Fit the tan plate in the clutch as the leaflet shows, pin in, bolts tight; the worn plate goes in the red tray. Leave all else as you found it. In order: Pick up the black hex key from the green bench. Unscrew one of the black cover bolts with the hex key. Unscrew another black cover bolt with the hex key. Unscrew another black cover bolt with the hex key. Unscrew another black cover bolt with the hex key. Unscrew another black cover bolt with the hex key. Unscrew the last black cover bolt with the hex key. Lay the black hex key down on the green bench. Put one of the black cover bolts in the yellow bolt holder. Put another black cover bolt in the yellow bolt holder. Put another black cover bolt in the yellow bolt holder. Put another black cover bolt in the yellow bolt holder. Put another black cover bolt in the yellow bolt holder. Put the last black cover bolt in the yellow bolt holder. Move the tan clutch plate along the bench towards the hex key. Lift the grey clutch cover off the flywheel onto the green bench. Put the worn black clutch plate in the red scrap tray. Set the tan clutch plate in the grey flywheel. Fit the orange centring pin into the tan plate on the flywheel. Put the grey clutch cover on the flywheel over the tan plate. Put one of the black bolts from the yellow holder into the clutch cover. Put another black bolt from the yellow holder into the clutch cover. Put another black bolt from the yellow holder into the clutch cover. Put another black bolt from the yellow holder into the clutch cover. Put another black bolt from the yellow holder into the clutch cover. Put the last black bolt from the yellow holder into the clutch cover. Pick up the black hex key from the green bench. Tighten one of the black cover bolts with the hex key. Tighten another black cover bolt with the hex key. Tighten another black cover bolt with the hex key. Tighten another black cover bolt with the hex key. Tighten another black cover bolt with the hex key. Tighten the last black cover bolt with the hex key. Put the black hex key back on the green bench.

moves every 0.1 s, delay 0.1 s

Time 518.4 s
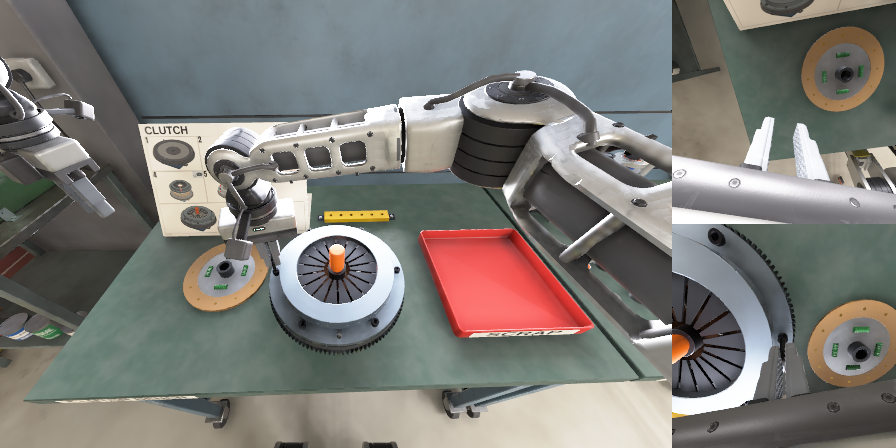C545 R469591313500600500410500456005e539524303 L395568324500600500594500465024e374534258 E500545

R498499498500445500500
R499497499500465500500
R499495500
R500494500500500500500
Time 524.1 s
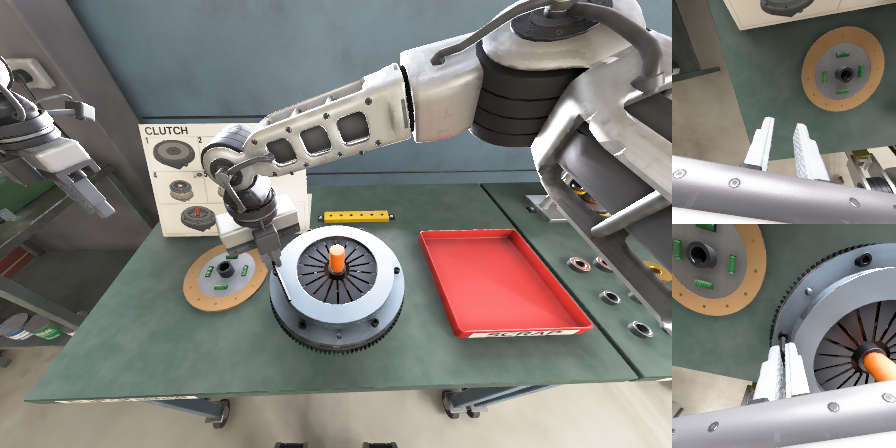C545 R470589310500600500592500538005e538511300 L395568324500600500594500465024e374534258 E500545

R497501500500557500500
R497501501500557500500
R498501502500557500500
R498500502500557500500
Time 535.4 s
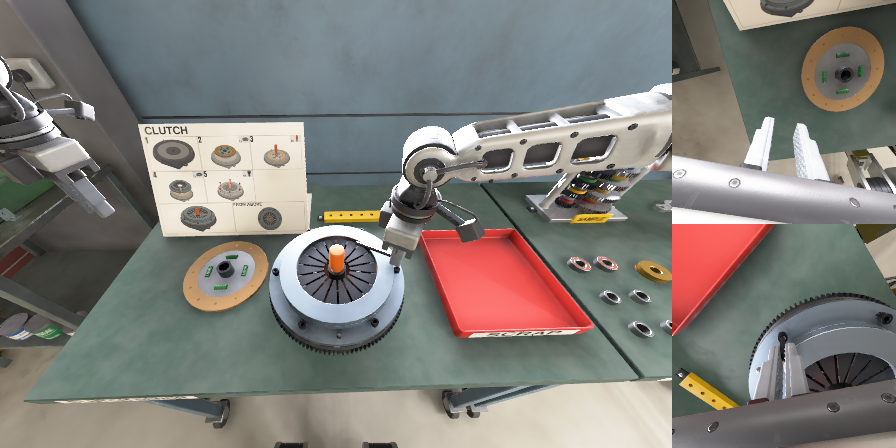C545 R529590313500600500451500413005e595516291 L395568324500600500594500465024e374534258 E500545

R502498502500548500500e501493498
R502500502500557500500
R503501502500558500500
R503500501500558500500e501495498
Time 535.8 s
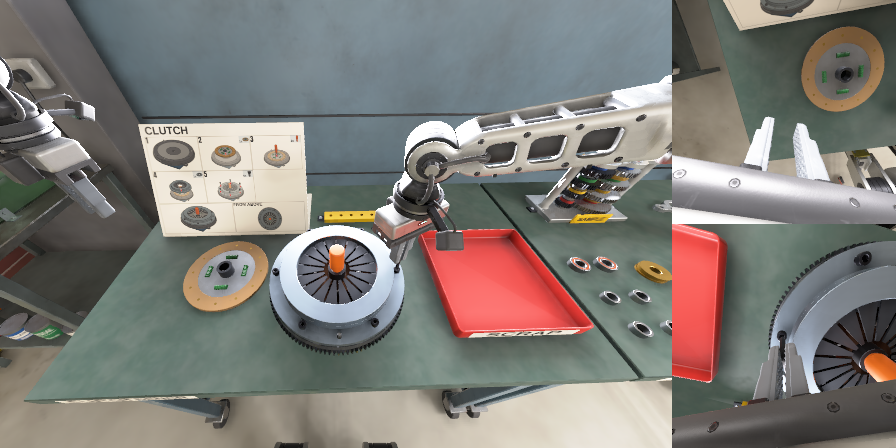C545 R531590314500600500404500474005e595514290 L395568324500600500594500465024e374534258 E500545

R503500500500559500500
R503500499500559500500
R503501499500558500500e500494498
R503500498500558500500
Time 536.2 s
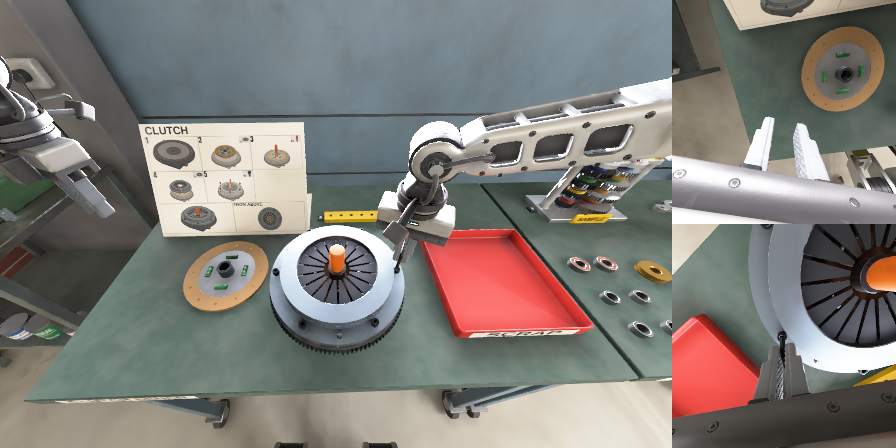C545 R532590314500600500413500549005e596513290 L395568324500600500594500465024e374534258 E500545

R502500497500558500500
R501500497500559500500
R501500497500559500500e497493499
R500500497500558500500
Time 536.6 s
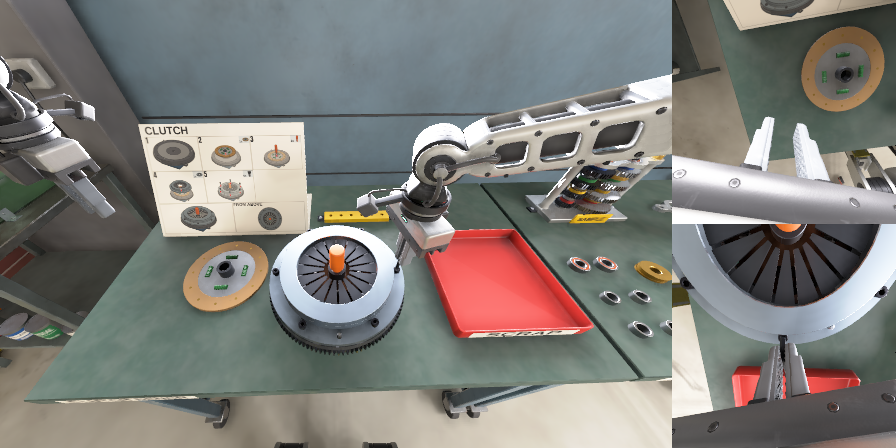C545 R532590313500600500493500600005e595510289 L395568324500600500594500465024e374534258 E500545

R499501497500558500500
R499501497500559500500e496493500
R499500498500559500500
R498500498500558500500
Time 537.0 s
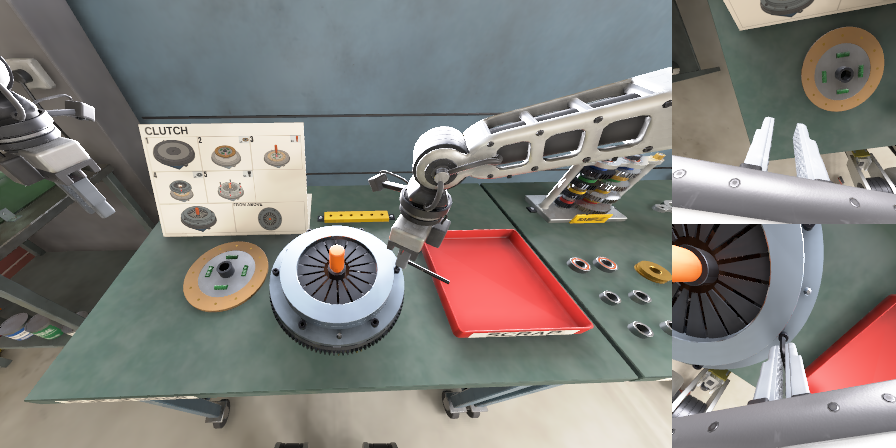C545 R532591312500600500565500576005e594508288 L395568324500600500594500465024e374535258 E500545

R497500498500558500500e492493501
R497500499499559500500
R497500500500559500500
R497500501500558500500e492491501
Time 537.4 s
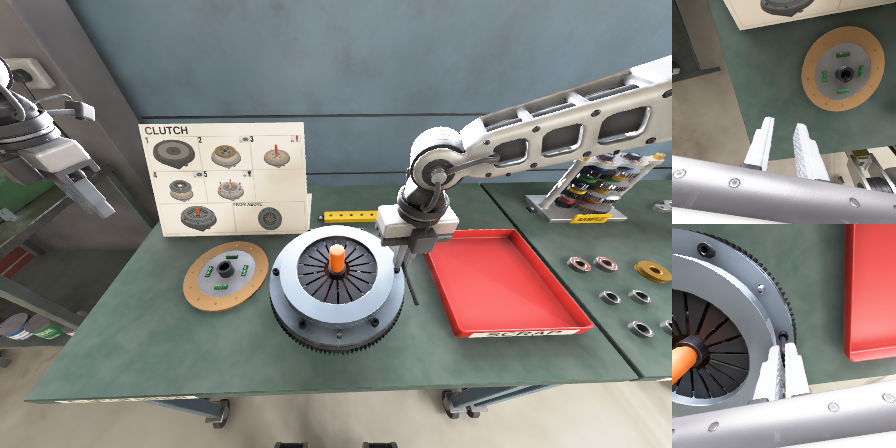C545 R531591311500600500599500487005e592504289 L395568323500600500594500465024e374534258 E500545

R498501501500558500500
R498500502500559500500
R498500502499555500500e498503502
R498500501499534500500
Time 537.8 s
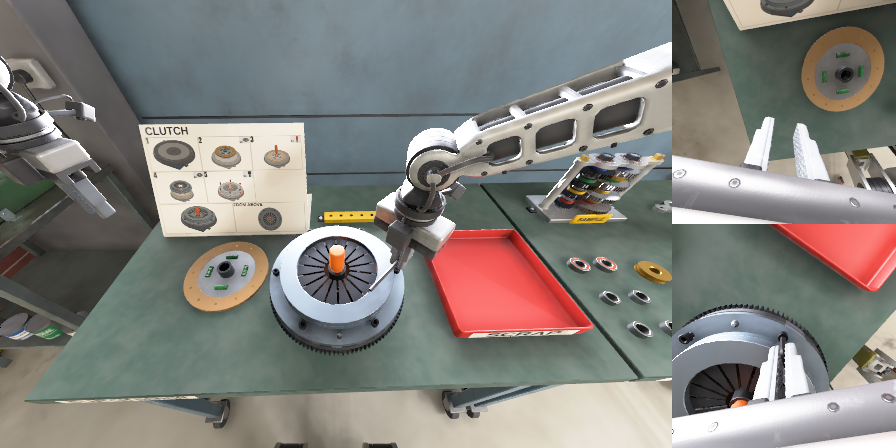C545 R530591312500600500562500422005e589501289 L395568324500600500594500465024e374534258 E500545

hold
hold
hold
R501501500
R501502500501498499500
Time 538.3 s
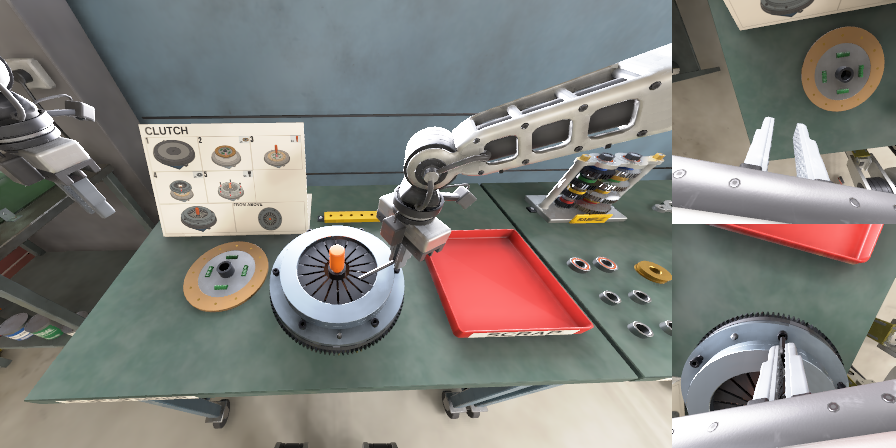C545 R529591312500600500546500411005e589503289 L395568324500600500594500465024e374534258 E500545

R500503500501496499500
R500503500500494500500
R501502499500482500500
R502502499500462500500
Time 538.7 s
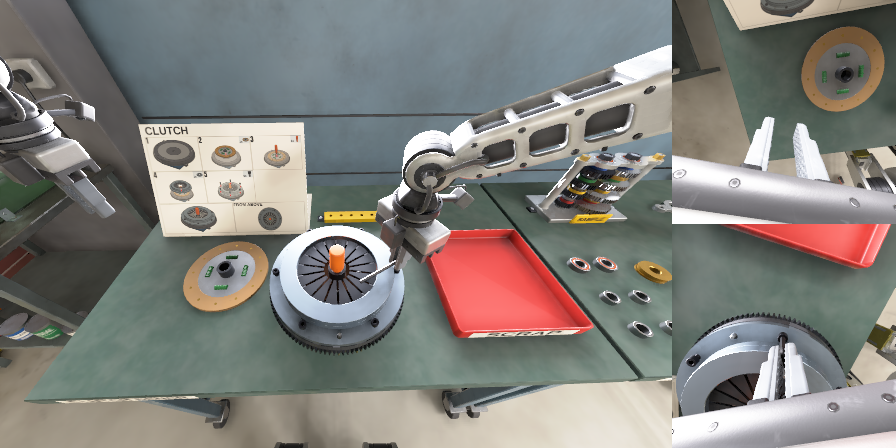C545 R530592312500600500554500416005e590503290 L395568324500600500594500465024e374534258 E500545

R502501499500447500500
R503501499500443500500
R503500500500442501500e506505498
R503500500500442500500
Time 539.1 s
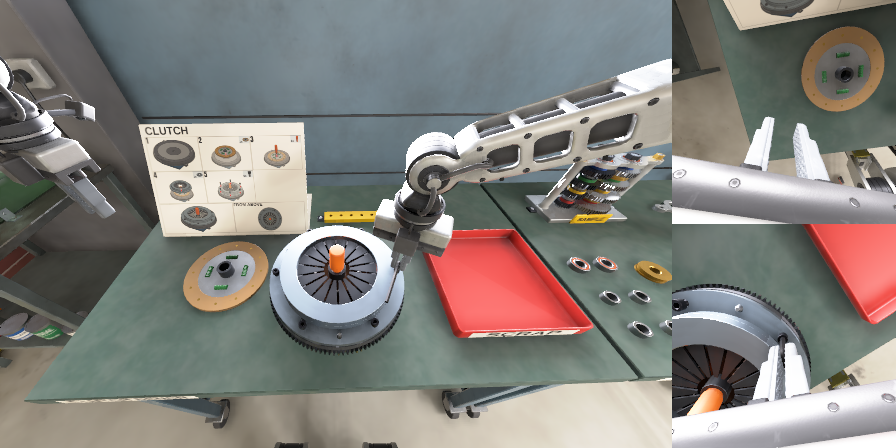C545 R531592311500600501597500477005e593507289 L395568324500600500594500465024e374535258 E500545

R502500501500442500500
R502500501500442500500
R502500502500442501500
R501500502500442501500e503504499
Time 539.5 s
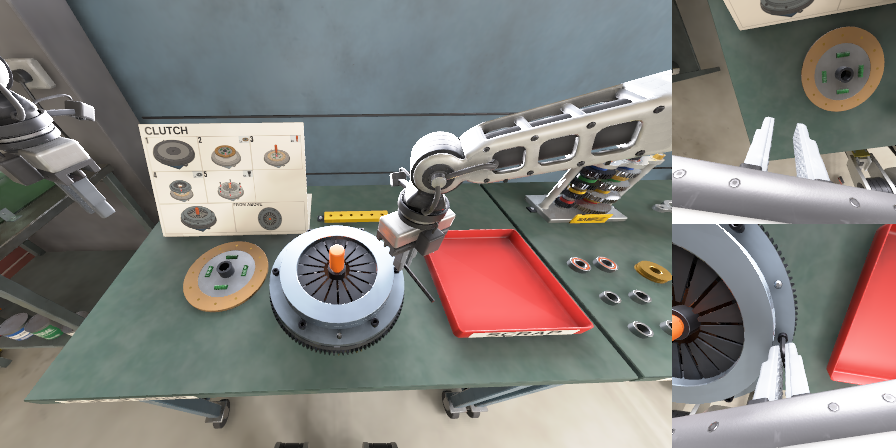C545 R532592311500600500580500561005e595510289 L395568324500600500594500465024e374534258 E500545

R500500503500442500500
R500500503500442500500
R499500503500442501500e501505501
R499500503500442501500
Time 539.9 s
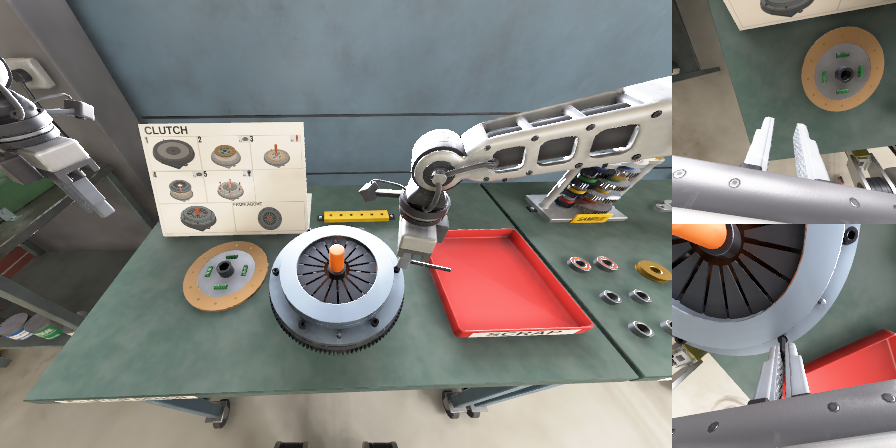C545 R533592313500600500505500600005e596512289 L395568324500600500594500465024e374534258 E500545

R498500502500441501500
R497500502500442501500e499506502
R497500502500442501500
R496500501500442500500e499503502
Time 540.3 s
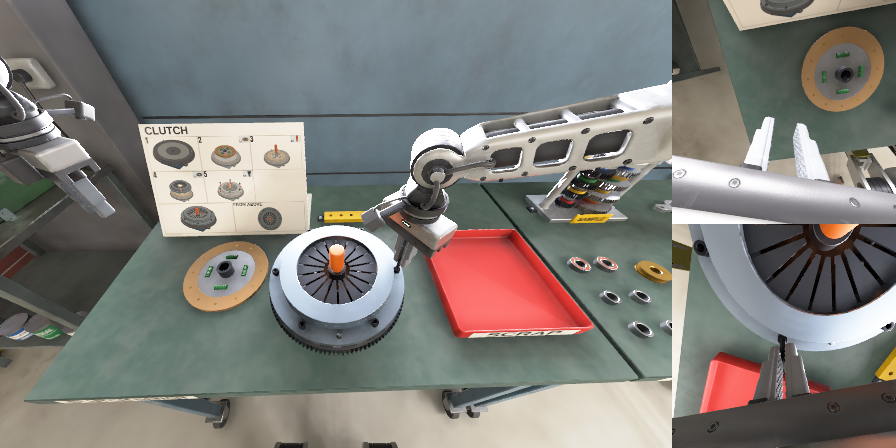C545 R532592314500600500426500567005e596514290 L395568324500600500594500465024e374534258 E500545

R496500500500442500500e498502502
R496500500499442500500e499503502
R496500499499442501500e499505502
R497500498500442501500e499503501
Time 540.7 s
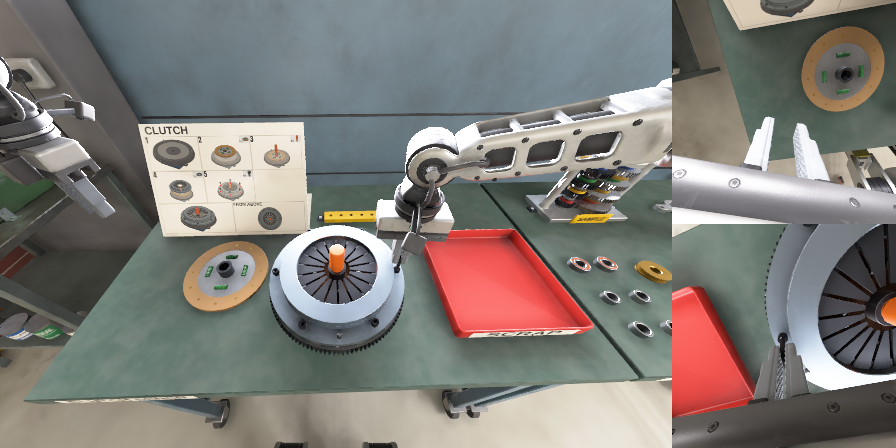C545 R531592314501600500401501486005e595515291 L395568323500600500594500465024e374534258 E500545

R497500498500442501500
R498500497500442500500
R498499498500455500500
R499496499
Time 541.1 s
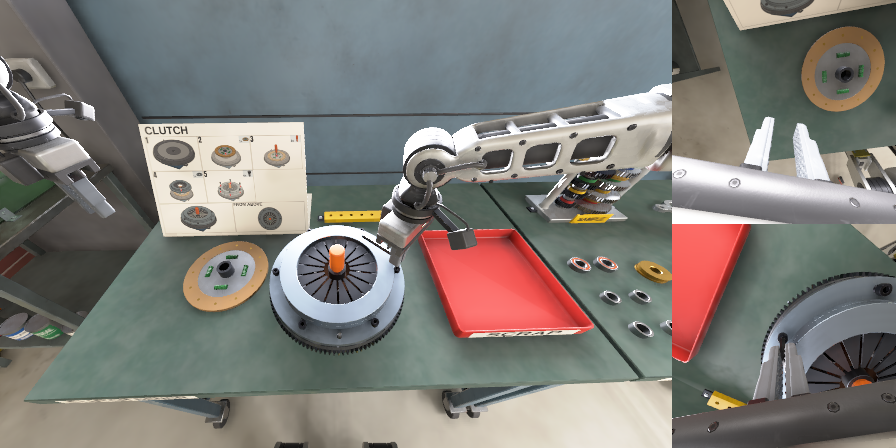C545 R530592313500600501445501416005e595517291 L395568323500600500594500465024e374534258 E500545

R500494500
R500494500500503500500
R501497501500522500500e499494499
R502499502500544500500
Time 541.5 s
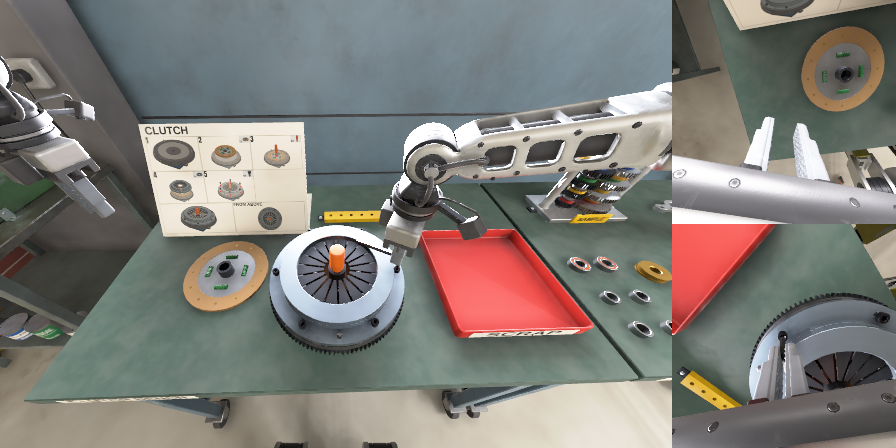C545 R530590313500600500452500412005e595516291 L395568324500600500594500465024e374534258 E500545

R502500502500556500500
R502500501499558500500e500495499
R503500501500558500500
R503500501500558500500
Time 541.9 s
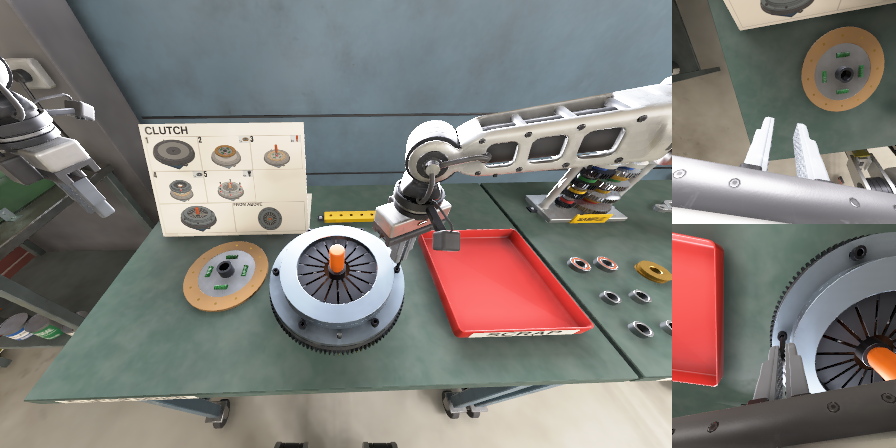C545 R531590314500600499402500480005e595514290 L395568324500600500594500465024e374534258 E500545

R503501499500559500500e501496498
R503500499500559500500
R502500498500558500500
R502500498500558500500e500494498
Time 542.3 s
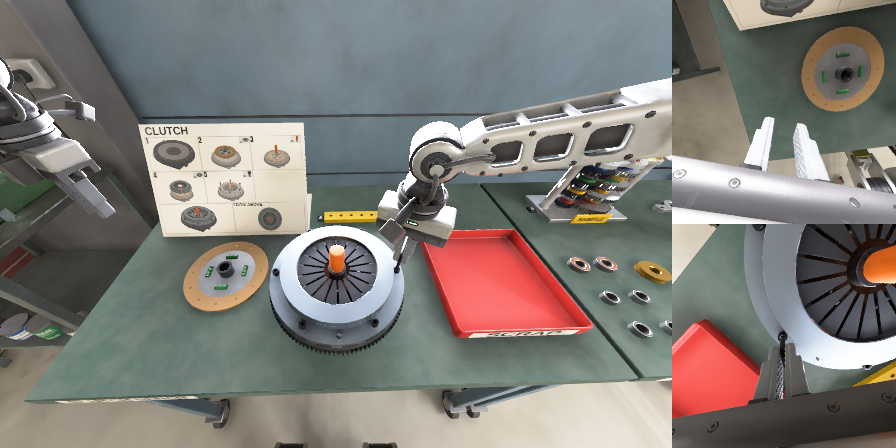C545 R532590314500600500423500563005e596513289 L395568324500600500594500465024e374535258 E500545

R502500497500559500500
R501500497500559500500
R500501497500558500500e498494499
R500500497500558500500
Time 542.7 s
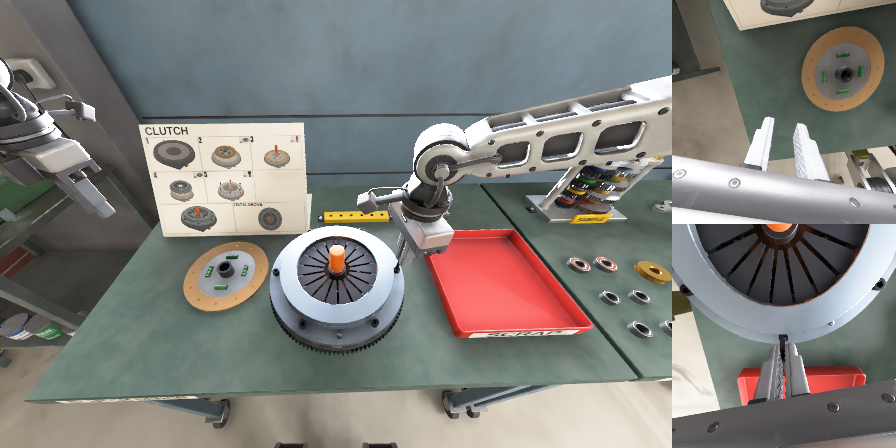C545 R533590313499600500500500600005e596510288 L395568324500600500594500465024e374535258 E500545

R499500497500558499500
R498500498500559500500e495492500
R498501498500559500500
R498500498500558500500
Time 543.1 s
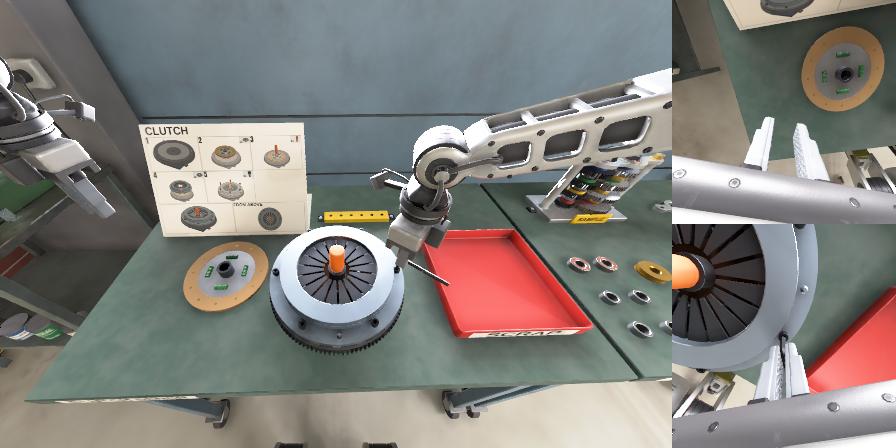C545 R532590312500600501570500572005e595508288 L395568323500600500594500465024e374534258 E500545

R497500499500558500500e493492501
R497500500499559500500
R497500501500559500500
R497501501500558500500e491492501
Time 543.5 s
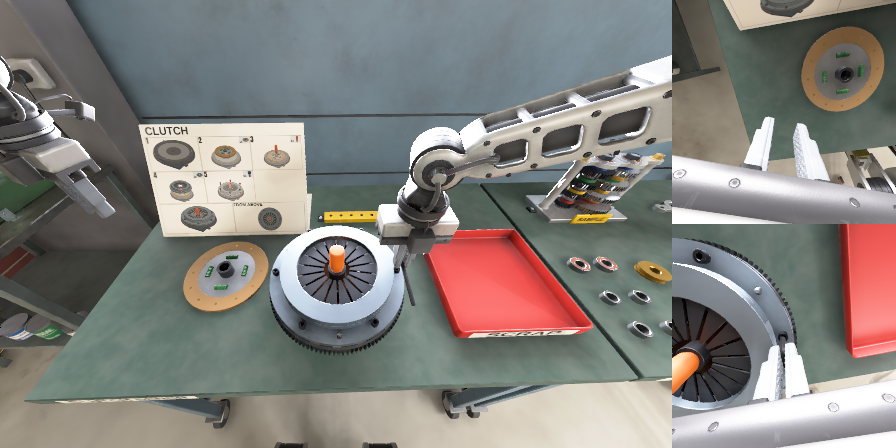C545 R531590311500600500598500480005e592504289 L395568324500600500594500465024e374534258 E500545

R498501501500558500500
R498500502500557500500
R499500501499539500500
R500500501500516500500
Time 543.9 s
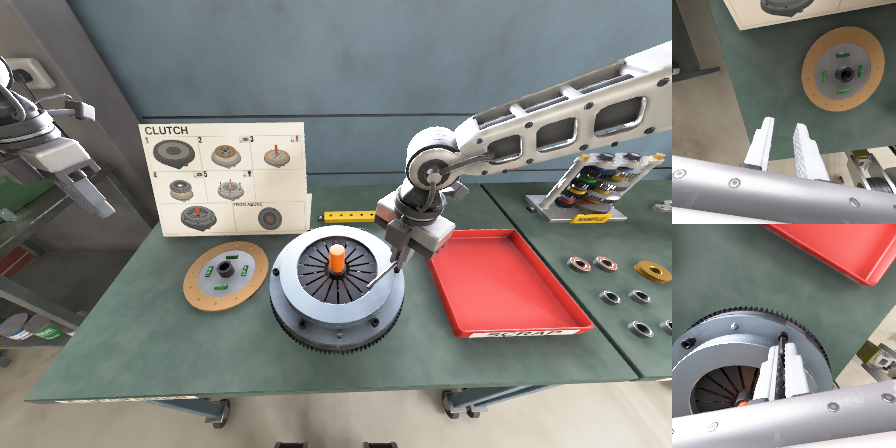C545 R530591312500600500551500414005e589501289 L395568324500600500594500465024e374534258 E500545

hold
hold
hold
R500501500499498500500
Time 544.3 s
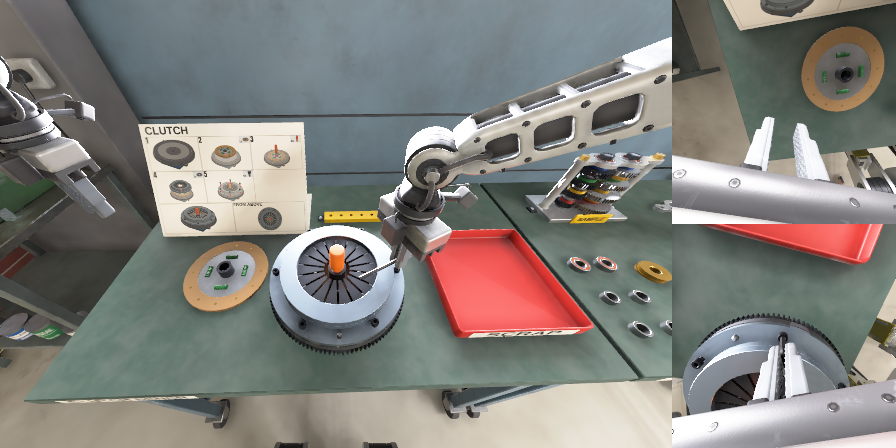C545 R530591312500600501545501411005e588501289 L395568324500600500594500465024e374534258 E500545

R500502499499496500500
R500503499500495500500
R500503500500493500500
R501502499500476500500
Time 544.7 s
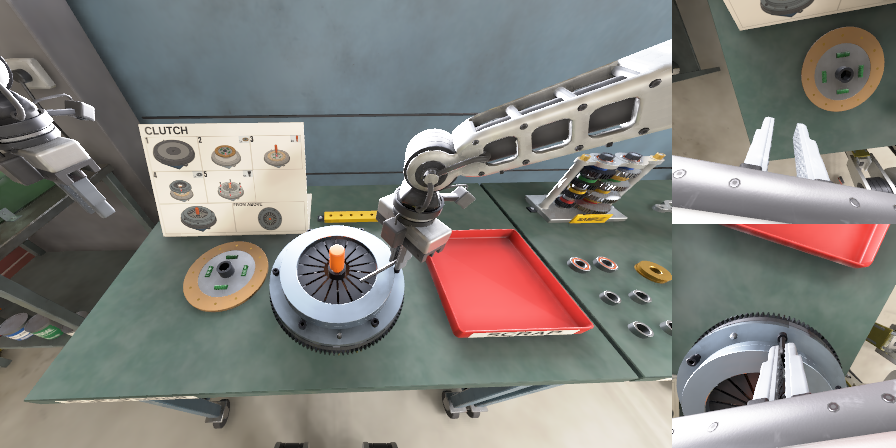C545 R530592312500600500552500415005e588502289 L395568324500600500594500465024e374534258 E500545

R502501498500456500500e504504500
R502500498500445500500
R502500499500442500500
R503500499500442500500
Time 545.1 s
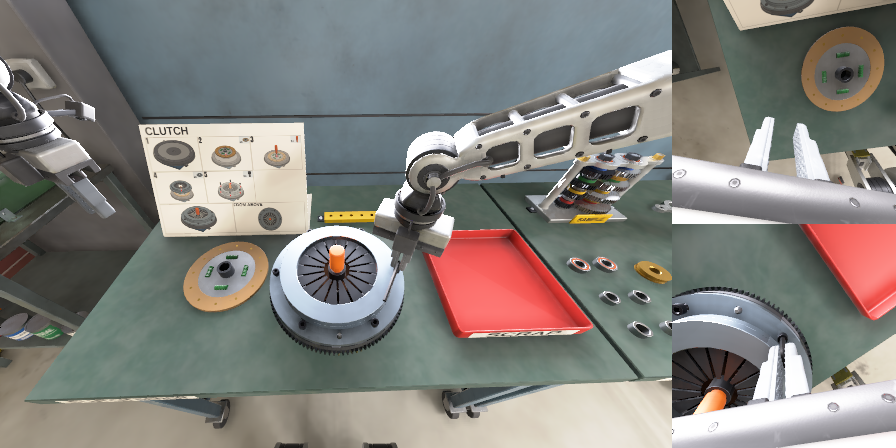C545 R531592311500600500597500474005e591505289 L395568324500600500594500465024e374534258 E500545

R503500500500442500500e506506499
R502500501500442500500
R502500501500442501500
R502500502500442501500e504506499
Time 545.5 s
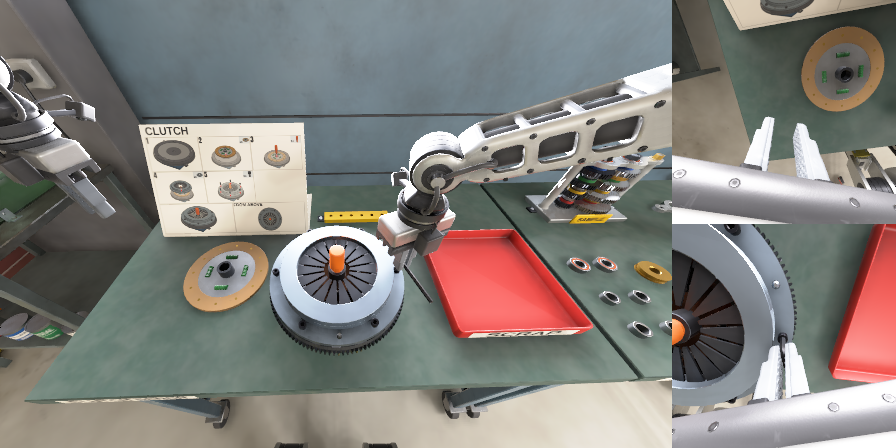C545 R532592311500600500582500557005e594508289 L395568324500600500594500465024e374534258 E500545

R501500502500442500500
R500500503500442500500
R500500503500442501500
R499500503500442501500e502505500
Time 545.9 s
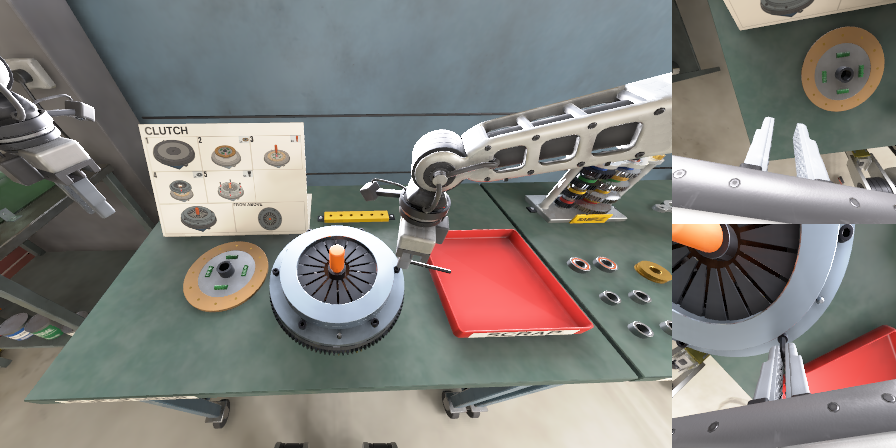C545 R533592312500600500519500598005e595510289 L395568324500600500594500465024e374534258 E500545

R498500503500442501500
R497500502500442500500
R497500502500442500500e500504502
R497500501499442501500
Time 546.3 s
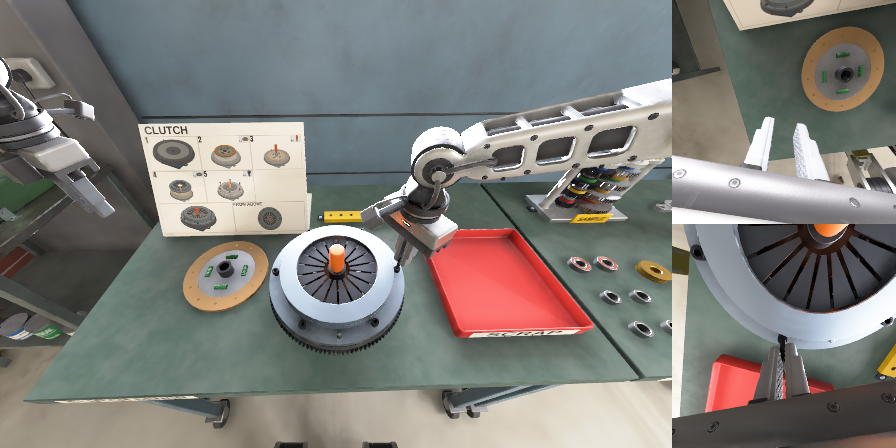C545 R532592314500600501437500578005e596512289 L395568324500600500594500465024e374534258 E500545

R496500501499442501500e499504502
R496500500500442500500e498503502
R496500499500442500500e498503502
R496500499499442501500e499504502
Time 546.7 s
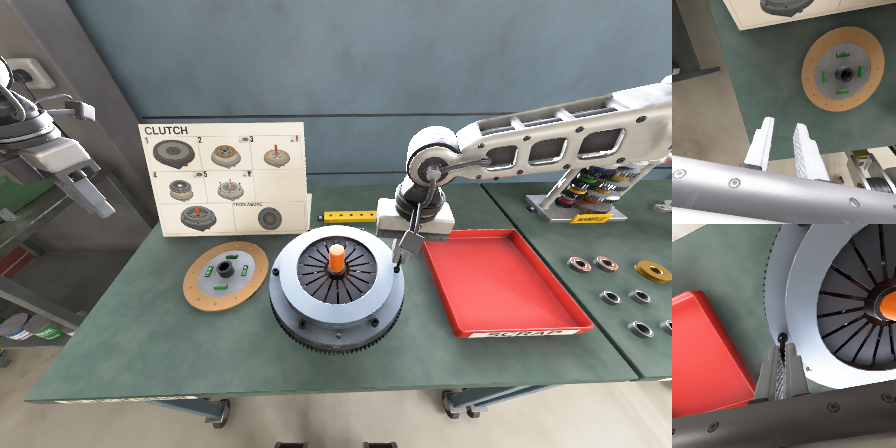C545 R531592314500600500400500501005e595513290 L395568323500600500594500465024e374534258 E500545

R496500498499442501500e499505502
R497500497500442500500e500503501
R497500497500443500500
R498498498499462500500
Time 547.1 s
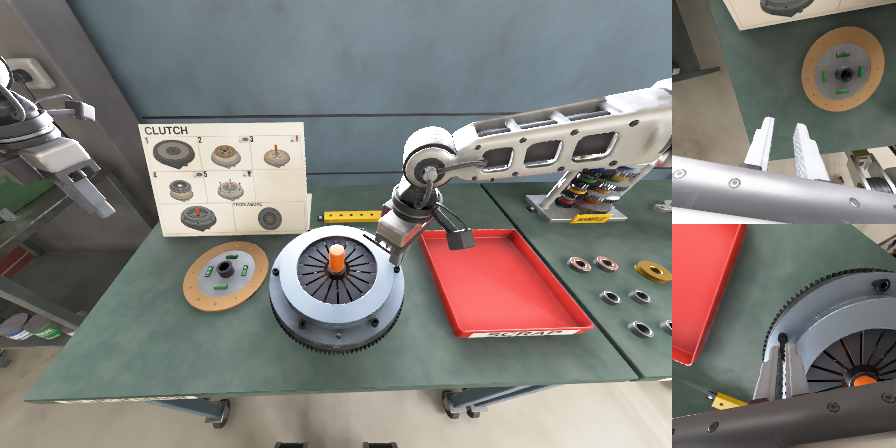C545 R530592313501600500443501418005e595516291 L395568323500600500594500465024e374534258 E500545

R499496499
R500494499500500501500
R501494500500508500500
R501497501500528500500
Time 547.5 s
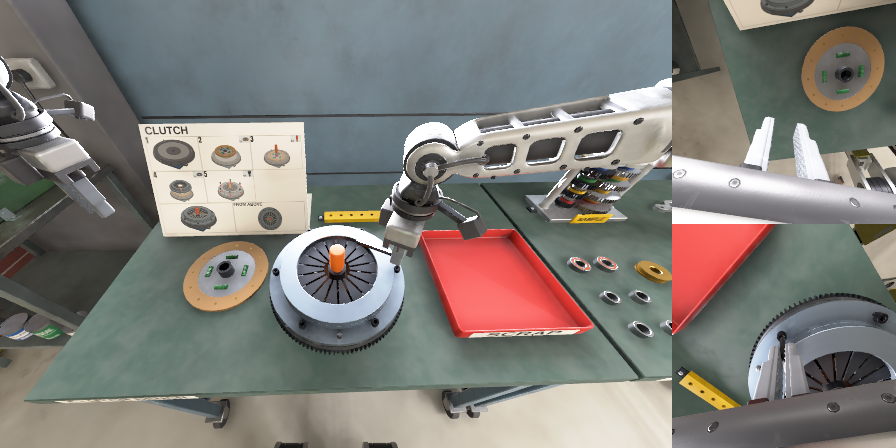C545 R530590313500600499449500414005e595515291 L395568324500600500594500465024e374534258 E500545

R501500502500549500500e499494499
R502500502500557500500
R503500502500558500500
R504501501500559500500
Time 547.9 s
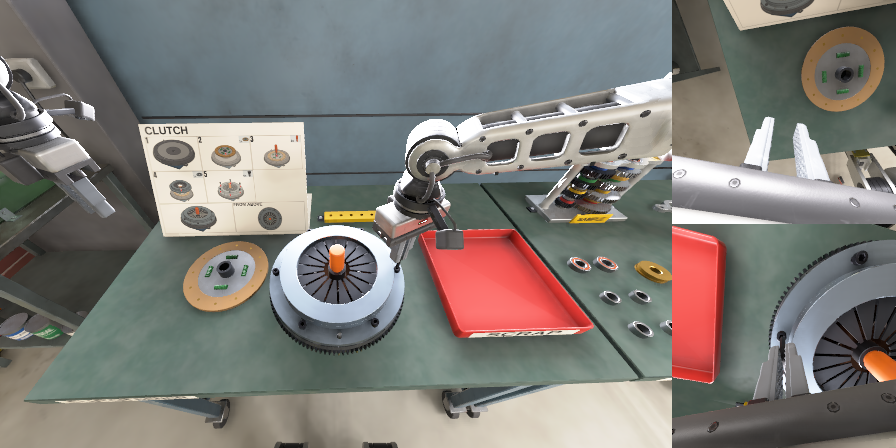C545 R531589314500600500403500476005e595513290 L395568324500600500594500465024e374534258 E500545

R503500500500559500500e500494498
R502500499500558500500
R502500499500558500500
R503501498500558500500e500494498
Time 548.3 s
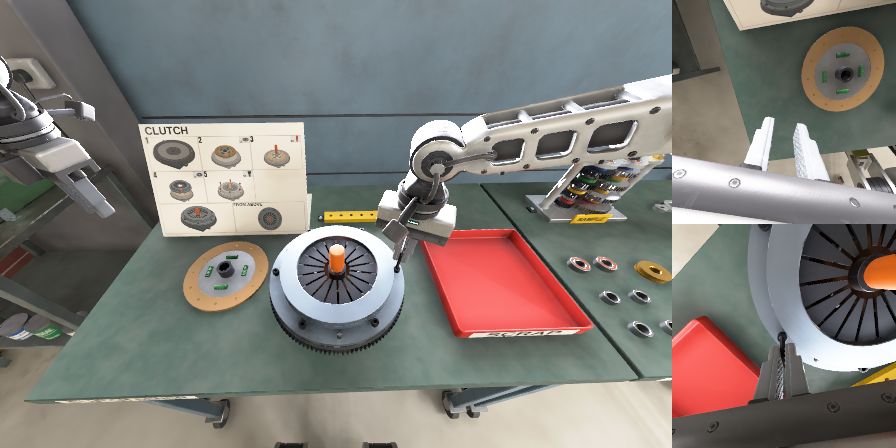C545 R532590314499600500420500560005e596512289 L395568324500600500594500465024e374534258 E500545

R502500498500558500500
R501500497500559500500
R501500497500559500500e498492498
R501500497500558500500
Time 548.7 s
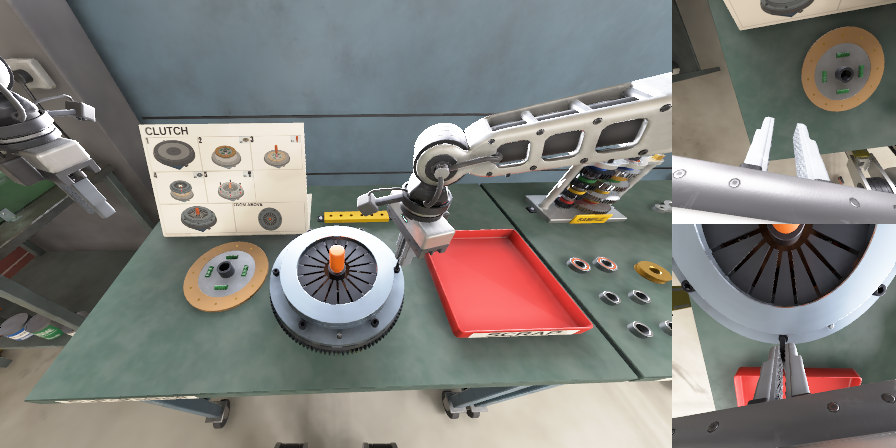C545 R532590313499600500485500599005e596510289 L395568324500600500594500465024e374534258 E500545

R499500497499558500500
R499500497499559500500
R499500498500559499500e494491500
R498500498500558499500
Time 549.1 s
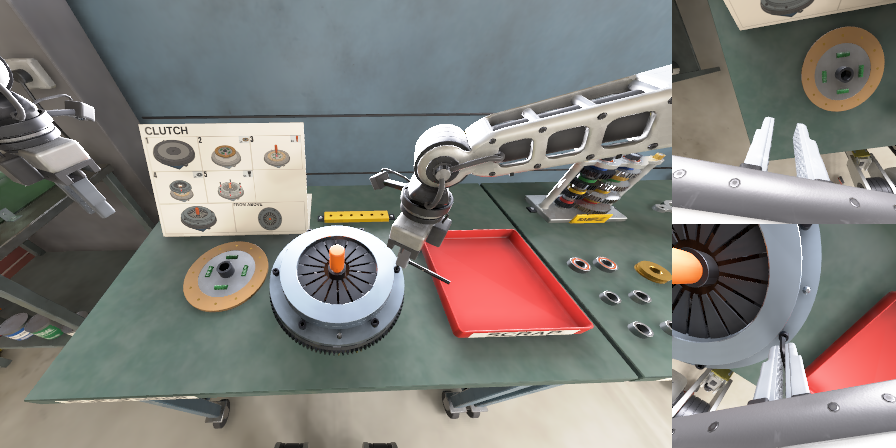C545 R532590311500600500574500567005e594506288 L395568324500600500594500465024e374534258 E500545

R497500499500558500500
R497500499500559500500e492491501
R497501500500559500500
R497500501500558499500
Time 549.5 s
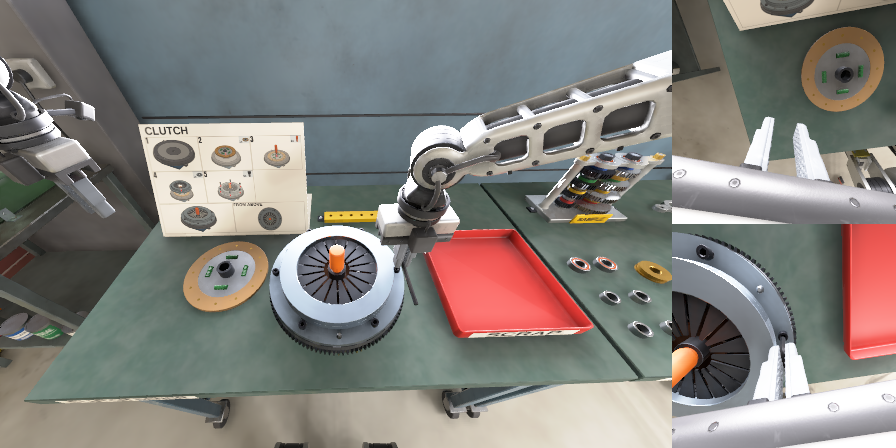C545 R531590311500600500599500485005e591502289 L395568324500600500594500465024e374534258 E500545

R498500501500558500500e495498501
R498500501500558500500
R498500502500553500500e497499501
R499500502500532500500
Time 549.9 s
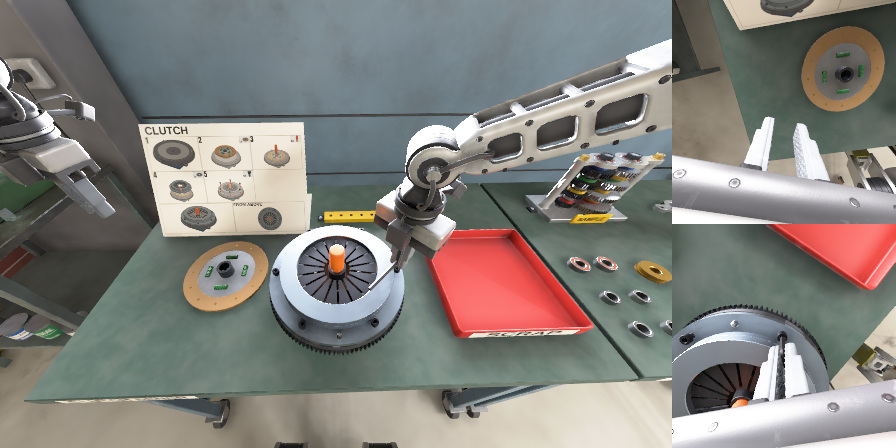C545 R530590312500600500554500416005e589501289 L395568324500600500594500465024e374534258 E500545

R500501500500511500500
R500500500
hold
hold
R500500500
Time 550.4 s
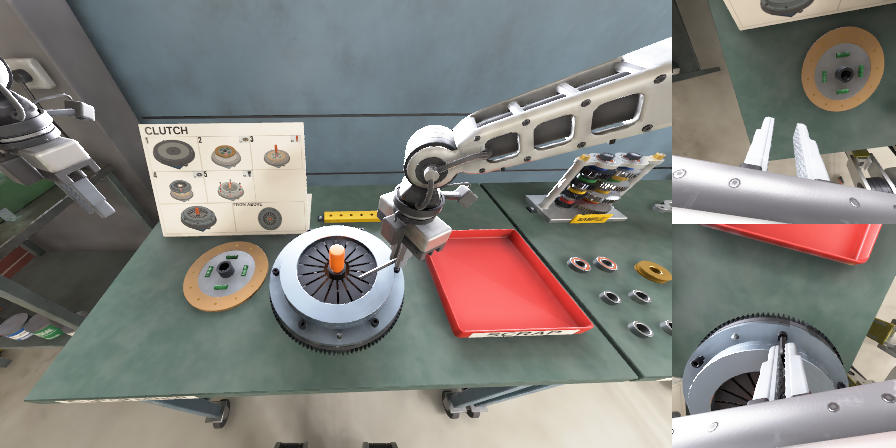C545 R530590312500600500546500411005e589501289 L395568324500600500594500465024e374534258 E500545

R500501500500499500500
R500503500500497500500
R500504500500495500500
R500503499500494500500
R501502499500481500500
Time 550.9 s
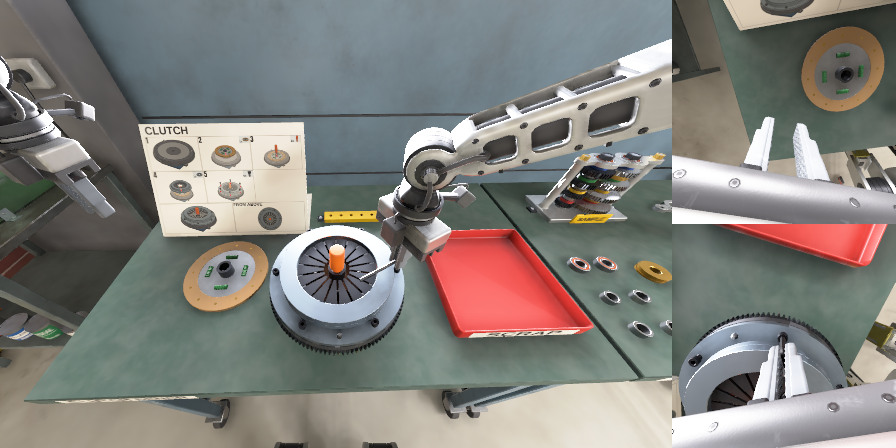C545 R530591312500600500550500414005e589502290 L395568324500600500594500465024e374534258 E500545

R502501498499460500500
R502501498499446500500
R503501498500442501500e506507499
R503500499500442501500
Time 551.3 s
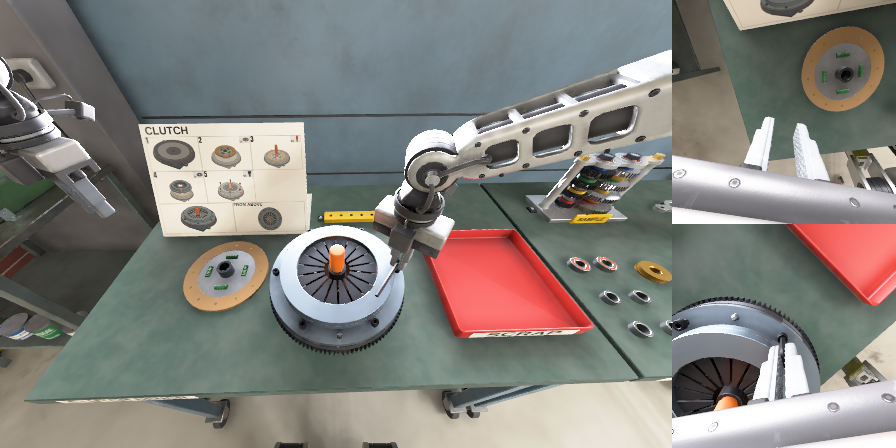C545 R530592311501600500591499459005e591505289 L395568324500600500594500465024e374534258 E500545

R503500500500442500500
R502500501500442500500
R502500501500442500500e505505499
R502500502500442501500
